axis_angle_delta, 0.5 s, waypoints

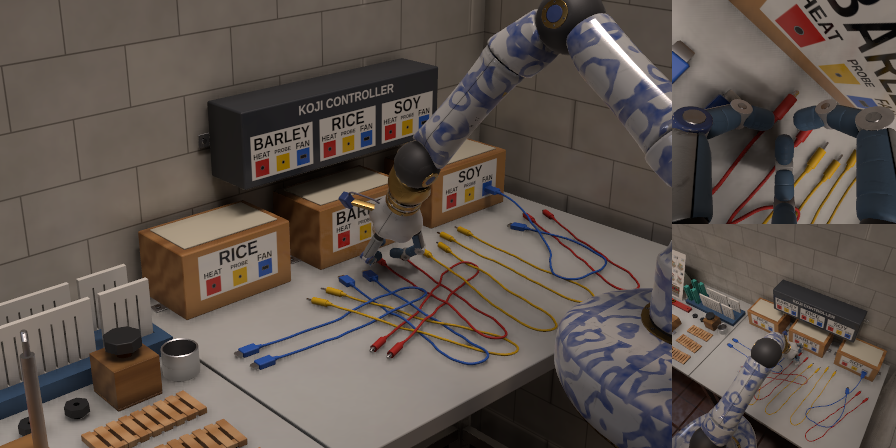R 667 7 828, 52 -20 -83, 8 -96 28, 20, tips 0 -18 133, 16 9 133, -16 9 133. Base. Camera -499 1107 1548, 70 -60 -38, -65 -76 -1

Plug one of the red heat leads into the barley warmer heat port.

position: 1.0 -0.9 -1.2; rotation: 0.00 -0.08 -1.00 14.2; gripper: 2.4; thumb: 0.0 -0.2 0.0; index: 0.2 0.1 0.0; middle: -0.2 0.1 0.0
base: 0.0 0.0 0.0
